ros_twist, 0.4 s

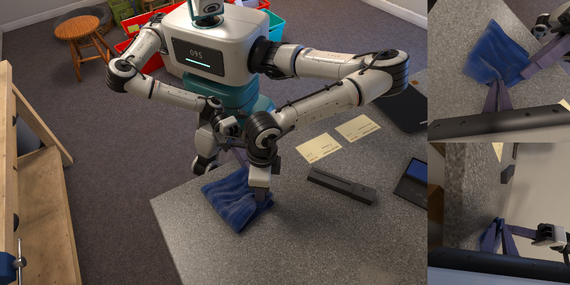R 326 306 38, 45 86 -24, 10 22 97, 16. L 384 364 44, 1 0 -100, -91 -41 0, 6. Camera 743 556 741, -48 -44 -75, -57 81 -11

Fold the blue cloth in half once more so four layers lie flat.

right_twist: {linear: {x: 0.004, y: -0.003, z: 0.006}, angular: {x: 0.03, y: 0.06, z: -0.01}}
right_gripper: {position: 0.000}
left_twist: {linear: {x: 0.001, y: -0.002, z: 0.006}, angular: {x: 0.00, y: 0.00, z: 0.00}}
left_gripper: {position: 0.000}
